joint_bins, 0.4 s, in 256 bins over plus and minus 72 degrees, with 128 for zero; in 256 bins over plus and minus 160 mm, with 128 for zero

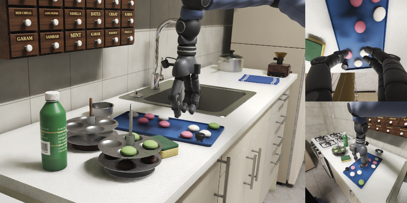R joints -17 106 23 133 -83 14 -101, 487 -504 996, 0 1 -100, -49 -87 0, 43, tips 0 -33 176, 15 32 178, -15 32 178. Torso joints 641. Camera 501 608 1307, 7 -96 -25, -100 -9 4

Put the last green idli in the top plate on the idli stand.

151 126 105 132 128 127 117 72 128 128 128 128 128 128 128 128 128 129
